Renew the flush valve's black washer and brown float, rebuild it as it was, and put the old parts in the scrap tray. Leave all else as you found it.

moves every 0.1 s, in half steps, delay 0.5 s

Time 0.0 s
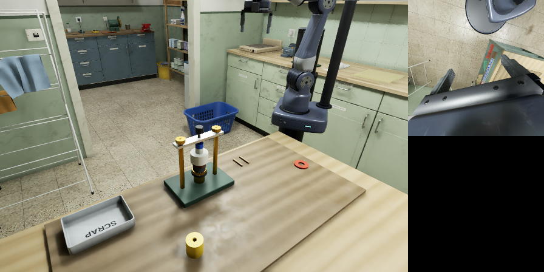C529 R555533565500600500592500460110e634501582

hold
B500498502
B501494507
B502487513
B502480520
B503474527
B504468533
B505462539
B506456545
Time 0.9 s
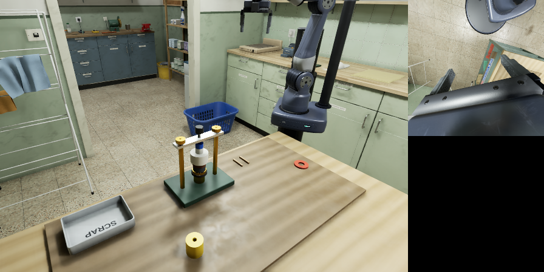C529 R554533564500600500592500462110e631501583

B507452550
B509446555
B509442559
B510439563
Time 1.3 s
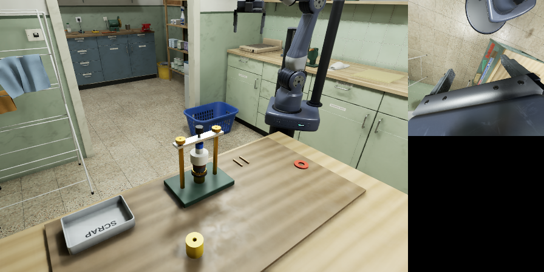C529 R543533560500600500596500471110e619501586

B511436567
B511433570
B511432570
B512429574
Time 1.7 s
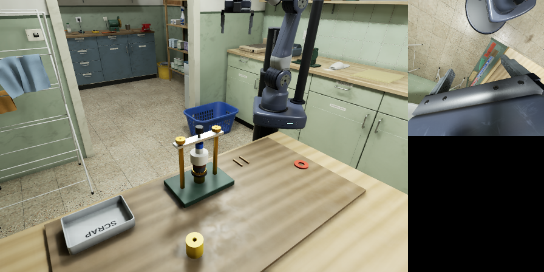C529 R527533551500600500599500487110e598501590

B513429574
B512429573
B512430573
B512430573
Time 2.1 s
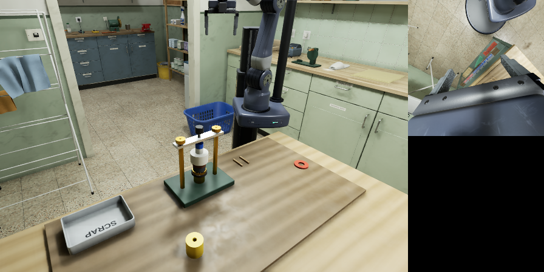C529 R510533537500600500600500508110e571501589

B512431571
B511433569
B511435568
B510438564
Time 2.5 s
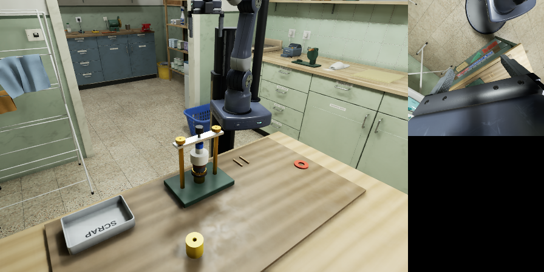C529 R494533517500600500595500530110e542501581

B509443560
B508447556
B507452550
B507456545
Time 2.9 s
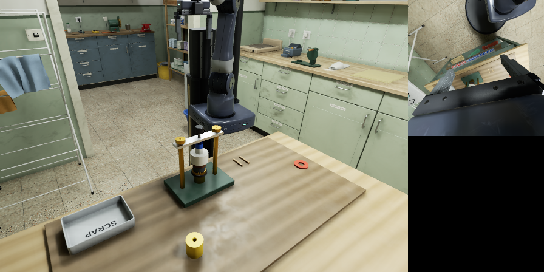C529 R485533495500600500587500550110e518501569

B506462539
B504467534
B503473527
B502480521
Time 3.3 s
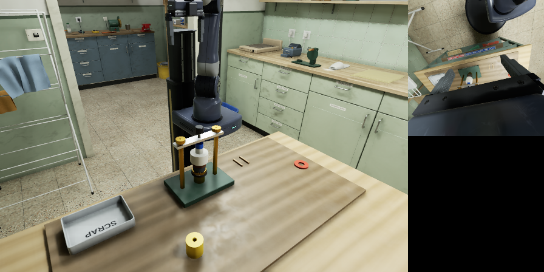C529 R480533477500600500577500564110e500501555

B502486515
B501493508
hold
hold
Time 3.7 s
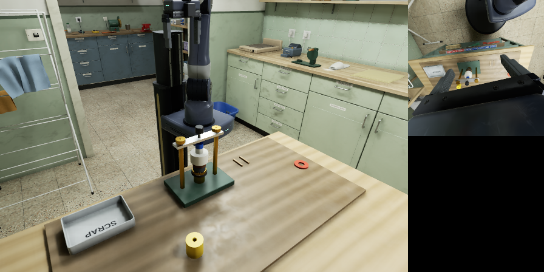C529 R479533465500600500570500572110e491501545

hold
hold
R504508484500500500460
R510516464500500500460
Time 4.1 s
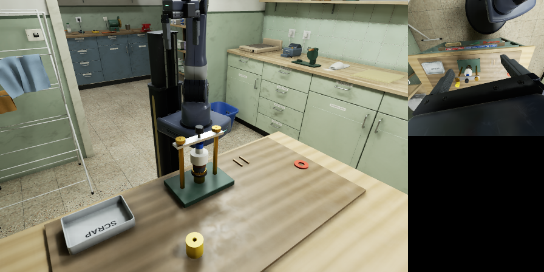C529 R479533462500600500568500574110e488501542

R515528443500500500460
R520538426500500500460
R524546414500500500461
R524550410
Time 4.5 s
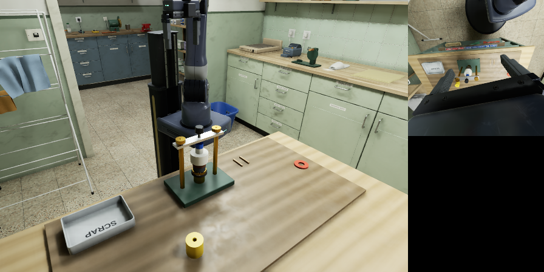C529 R480534461500600500568500574107e488501541

R524552410
R523552413
R524554414
R524558417
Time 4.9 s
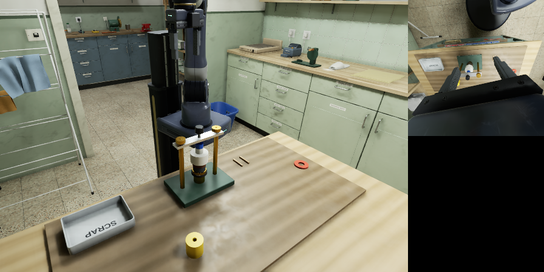C529 R484542446500600500568500574071e487501529

R521558421
R519554429
R516542447
R510526469
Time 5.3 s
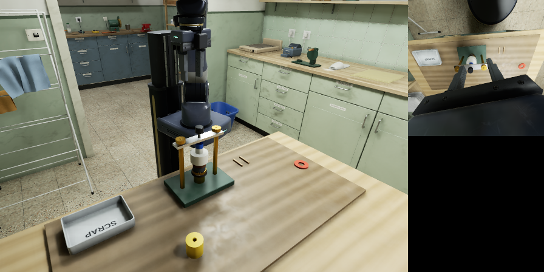C529 R489553427500600500568500573050e488504511

R504512486
R501502497500500500500
R498498501
hold
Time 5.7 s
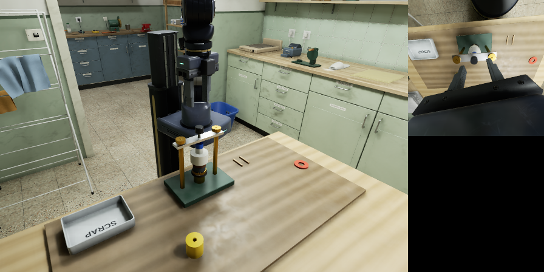C529 R493565411500600500568500573050e489509496

hold
hold
hold
hold
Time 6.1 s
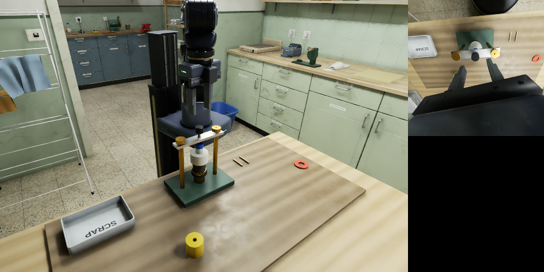C529 R494567409500600500568500573050e490510494

R499498503
hold
R499498503
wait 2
R500516500500500500492
R498536501
R498554501
R498564501
R500556500
R500536500
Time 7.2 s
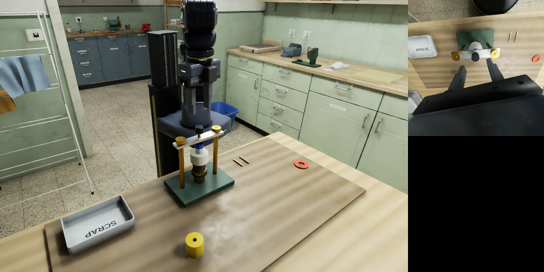C529 R494567410500600500568500573050e490510494

R498516501
hold
hold
R501498502500500500472
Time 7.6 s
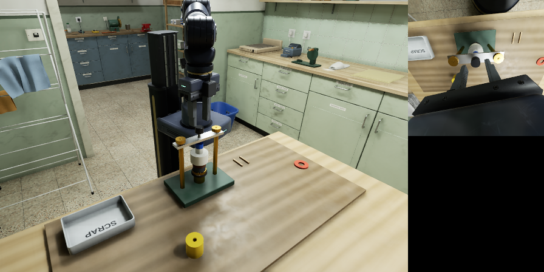C529 R493579410500600501568500573042e490510493

hold
hold
hold
hold
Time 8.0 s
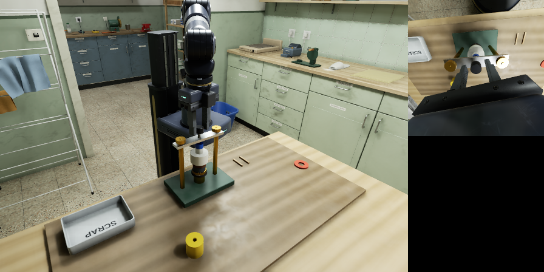C529 R493583409500600500568500573042e490511493

hold
hold
hold
R501490502
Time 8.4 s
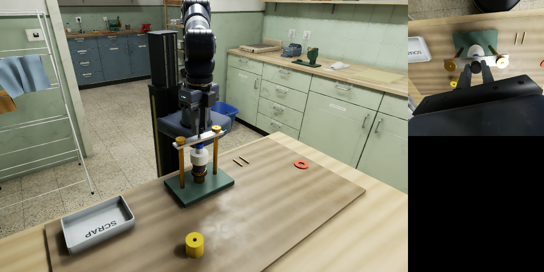C529 R493583409500600500568500573023e490511493

R501482502
R501472502
R501460502
R503462501500502500500
R509466499500506500500
R522474499500516500500
R536484495500526500500
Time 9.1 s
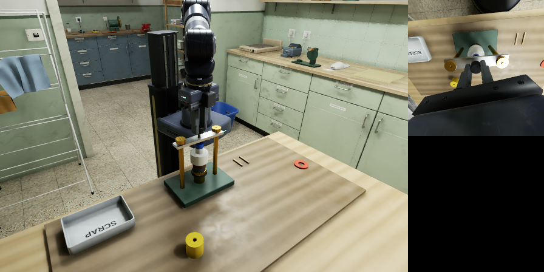C529 R493582409500600501568500573023e490510493

R544492493500532500500
R547500494500536500500
R550506494500536500500
R547510494500534500500
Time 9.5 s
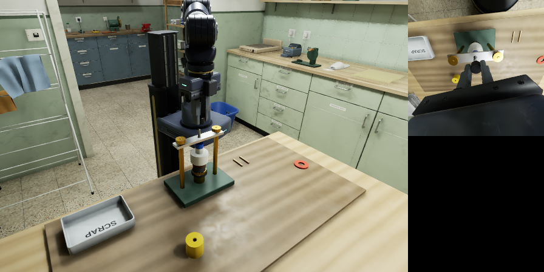C529 R495573409500600500571500571023e490510494

R545520495499534498500
R545532495499534498500
R544542496500536500500
R543552494500536500500
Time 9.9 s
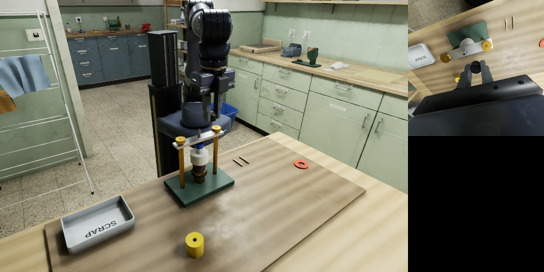C529 R505572408500600500586500551023e494512491

R541562495500534500500
R541570495500534500500
R541580495497534499500
R539588496497534499500
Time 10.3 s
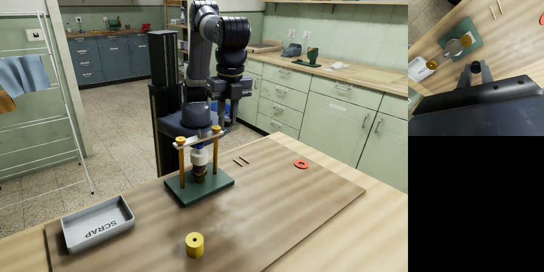C529 R515578406500600500596500527023e498514488

R538590494500534500500
R538590494500534500500
R536590495499534498500
R535588496499534498500
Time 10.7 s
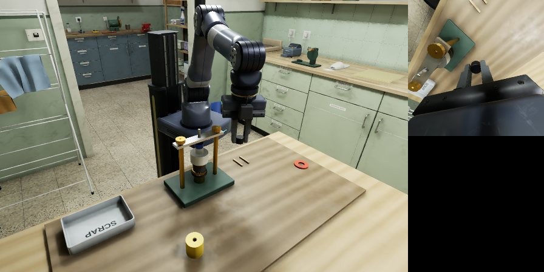C529 R524593405500600501600500501023e503517484

R529572497500526500500
R522558499500518500500
R509540499
R501528502
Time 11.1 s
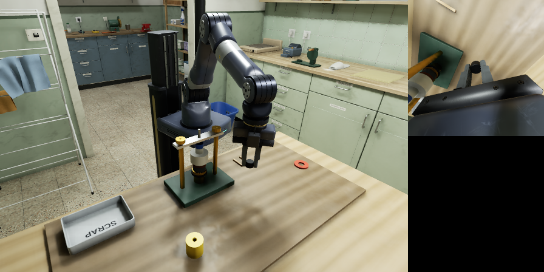C529 R533613403500600500597501475023e508524477

R498516501
R498506501500500500515
R498502501
hold
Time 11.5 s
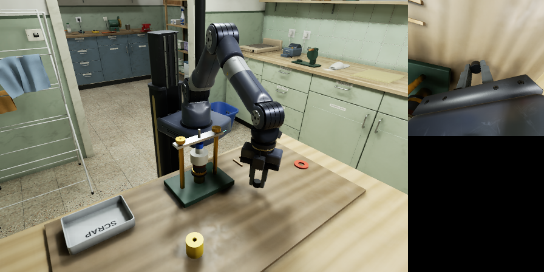C529 R539628402500600501591501458023e512530472

hold
hold
hold
R499480503497502499500
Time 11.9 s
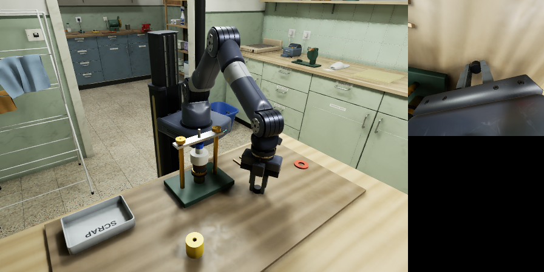C529 R539631402500600501591500458032e512531471

R498460504497506499504
R488440507500516500500
R480428509500526500500
R476420511500532500500
R473418513500534500500
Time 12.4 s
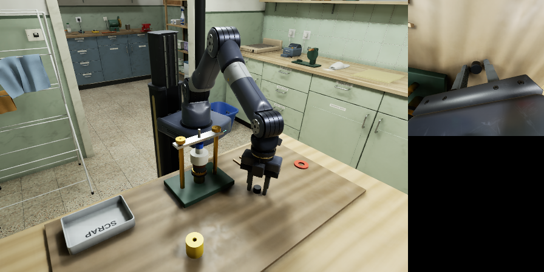C529 R539630402500600500590500457038e512530472

R473418513500536500500
R474418515500536500500
R474420515500536500500
R473426513500536500500
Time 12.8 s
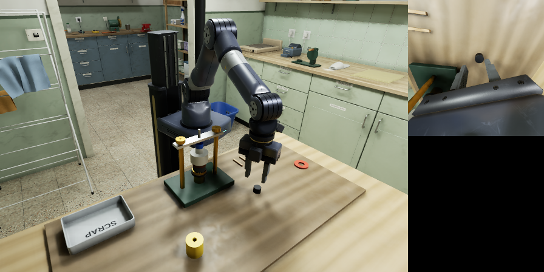C529 R535616404500600500582500442042e509523478

R473430513500536500500
R473436513502534499500
R473442513502534499500
R473448513501536502500
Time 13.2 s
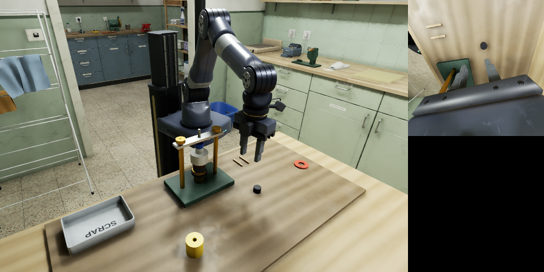C529 R530598407500600499563499422042e504517485

R472456516501536502500
R472464516500534500500
R470472515500536500500
R470480515500536500500
